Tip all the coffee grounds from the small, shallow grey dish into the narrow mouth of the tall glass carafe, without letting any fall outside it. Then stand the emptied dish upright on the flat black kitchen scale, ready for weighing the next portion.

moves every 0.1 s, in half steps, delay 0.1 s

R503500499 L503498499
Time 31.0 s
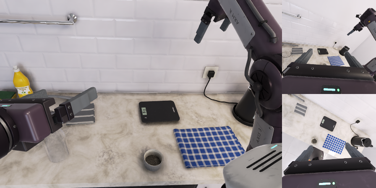C540 R559566404493595531582488556110e563548318 L468565326539527588590469470110e431608223

R504500505500502496500
R505500512501508489500
R507500526502516479500
R506500541503524468500
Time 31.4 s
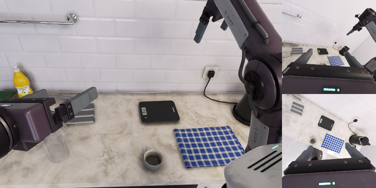C540 R560566407503595532584480551110e558549320 L468565326539527588590469470110e431608223

R501502550507530456500
R496502555509532448500
R495500552510534447500
R496498546514534447500
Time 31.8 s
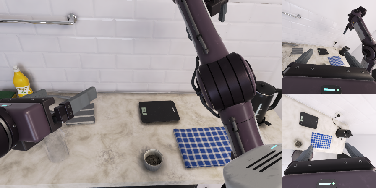C540 R559566419544584531580448529110e538561331 L468565326539527588590468470110e431608223

R496498538517532446500
R494498533518530444500
R491498527519528442500
R486500522519526442500
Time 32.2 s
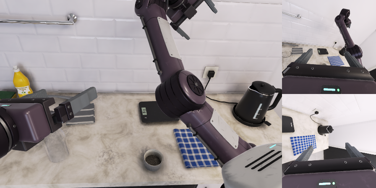C540 R556566426581553525554416504110e524581342 L468565326539527588590469470110e431608223

R483500516521526443500 L503500499
R481502510521524443500
R478502507521522443500
R477502501522520441500
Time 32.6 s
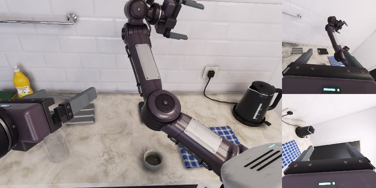C540 R551566429599510513513402483110e519603350 L468565326539527588590468470110e431608223

R472504497522520441500
R470506493522520441500
R466508491522518441500
R464510488522516441500
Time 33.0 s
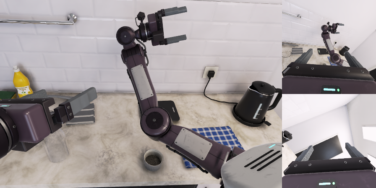C540 R543568429594465497466411469110e522626358 L468565326539527588590468470110e431608223

R463510485523516442500
R460512481524516441500
R458516480524516441500
R457520480523518442500
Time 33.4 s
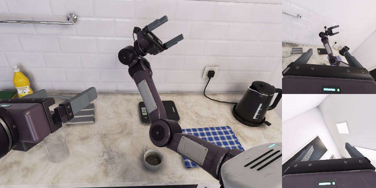C540 R533571425568430478428442461110e534644366 L468565326539527588590469470110e431608223

R457522478525518443500
R457524475526516441500
R456526472528516442500e590514543
R456530472530516443500e590498543
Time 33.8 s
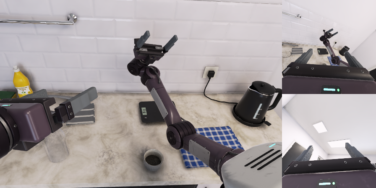C540 R522577421529414457407487464110e552652374 L468565326539527588590469470110e431608223

R458534473530514443500e589488537
R458536472531514444500
R471528478524510458500
R490510488511506483500
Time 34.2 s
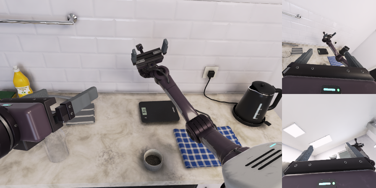C540 R512586416491421439408530474110e570650380 L468565326539527588590469470110e431608223

hold
R501494494
hold
R491508486510502485500
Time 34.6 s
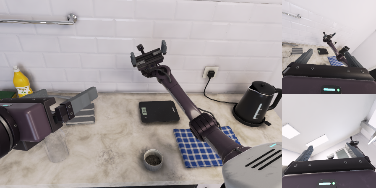C540 R512586416489422438408532476110e570650381 L468565326539527588590468470110e431608223

R475530475522506462500
R468546470529510450500
R467554469530510446500
R468558470530508446500
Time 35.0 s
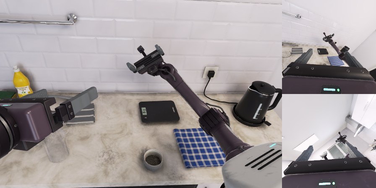C540 R505595410462443427424564490110e584642384 L468565326539527588590469470110e431608223

R473560470527508449500
R476560469523508451500
R482560470521506455500
R486562470518506457500
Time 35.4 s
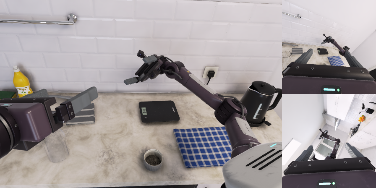C540 R499609405443475422452588507110e596631385 L468565326539527588590469470110e431608223

R491562470515506458500
R493564469514506460500
R494568468512508459500
R499576463512512456500
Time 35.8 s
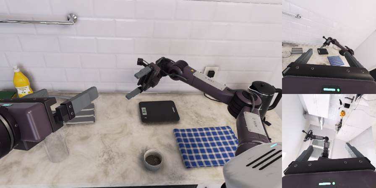C540 R498623399436502424482597517110e604620384 L468565327539527588590469470110e431608223

R507584461512514452500
R514592460513518448500
R520596458519520447500
R527596458526522446500
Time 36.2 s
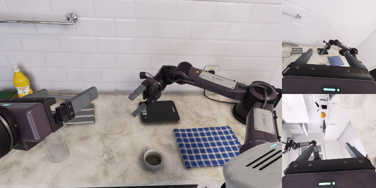C540 R500643390433534434521594527110e611611380 L468565326539527588590469470110e431608223

R532590460530522448500
R536584465533520450500
R541580469536520453500
R544574471538520457500
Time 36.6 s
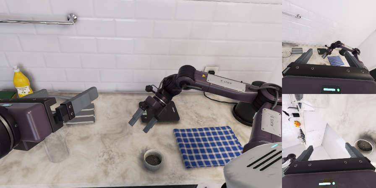C540 R508662383444571458559570540110e617610377 L468565326539527588590469470110e431608223

R546570472539520460500
R546564477539520464500
R546562481542520468500
R544560485544520471500
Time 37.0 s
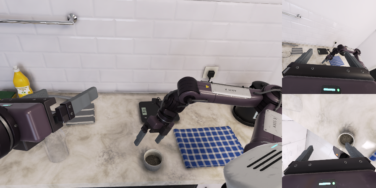C540 R518677378463592490581537545110e618610377 L468565326539527588590469470110e431608223

R542556488543520478500
R539546491540518485500
R534536491537514490500
R524524492530510495500
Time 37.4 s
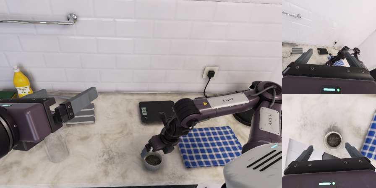C540 R526688376476594524590513541110e612608379 L468565326539527588590469470110e431608223

R517514493519504499500
R509506496510502498500
hold
hold
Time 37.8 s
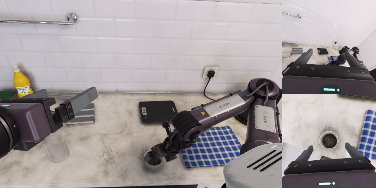C540 R528690375478592533591508540110e608606381 L468565326539527588590469470110e431608223

hold
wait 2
R504498497
hold
R502498496
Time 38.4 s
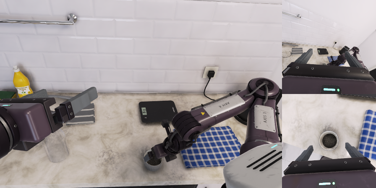C540 R528690375478592533591508540110e608606381 L468565326539527588590469470110e431608223

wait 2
R499506502
R497516505
R493532510
R488544514e481522510
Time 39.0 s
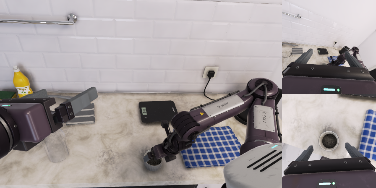C540 R528693376478592533591508540110e607607381 L468565326539527588590469470110e431608223

R487550516e485534510
R489552517e489530508
R490544515e485520508
R493532510e488516505
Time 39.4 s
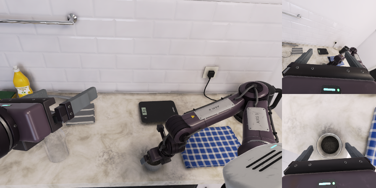C540 R525703380478592533591508540110e605613383 L468565326539527588590468470110e431608223

R497520505e495520504
R498510504
R500504500
R501500498
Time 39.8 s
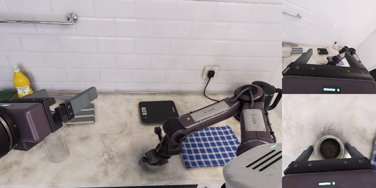C540 R524709382478592533591508540110e603616384 L468565326539527588590469470110e431608223

hold
hold
R501498498502500501460
R501498498502500501460
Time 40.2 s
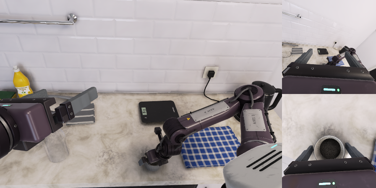C540 R524709382478592533591508540110e604616384 L468565326539527588590469470110e431608223

R501500498500500500460
hold
R501498498500500500472
hold
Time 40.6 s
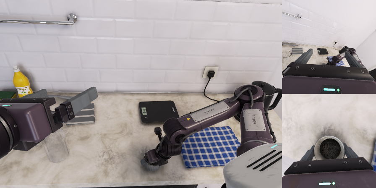C540 R524709382478592533591508540088e603616384 L468565326539527588590469470110e431608223

R501494498
R501484498
R498468499
R493450501499500502500
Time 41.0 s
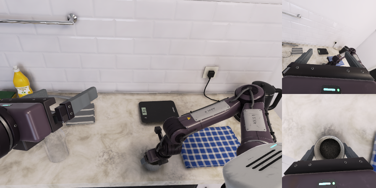C540 R523706382478592533591508540088e604615383 L468565326539527588590468470110e431608223

R480434503497502505500
R461422509496504507500
R445414514495506509500
R432412518495508513500
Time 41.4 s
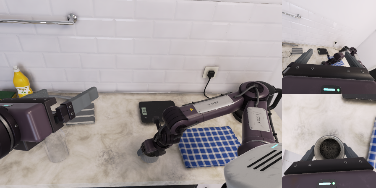C540 R515689384474591531592514537088e602610383 L468565326539527588590469470110e431608223

R425410519493508517500e465464502
R425410519492508516500e463462501
R426408520494508515500e459466501
R425408519494508515500e459468501
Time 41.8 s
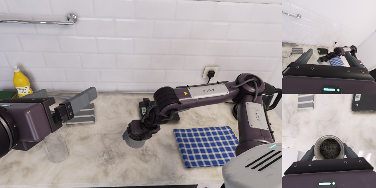C540 R499670389465589528592526530088e595603384 L468565326539527588590468470110e431608223

R425408519493508517500e458468498
R425410519493508517500e454468496
R427412518494506515500
R435420516493506514500
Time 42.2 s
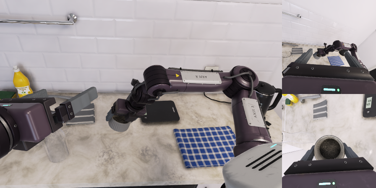C540 R482651394457586525589538523088e585596383 L468565326539527588590469470110e431608223

R450436514494506512500
R468454510498504508500
R484472505500502504500
R496488500
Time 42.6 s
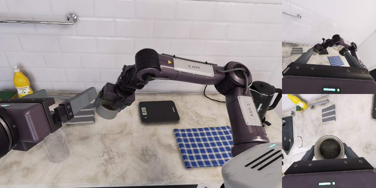C540 R473640396452584524588544519088e579593382 L468565326539527588590468470110e430608223

hold
hold
hold
hold
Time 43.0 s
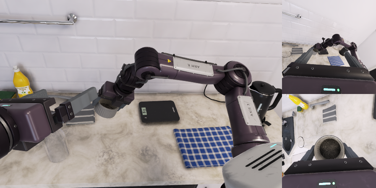C540 R473640396452584524588544519088e579593382 L468565326539527588590469470110e431608223

hold
R504498497
hold
R504498497
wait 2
R493498496496504503500
R482498495488510505500
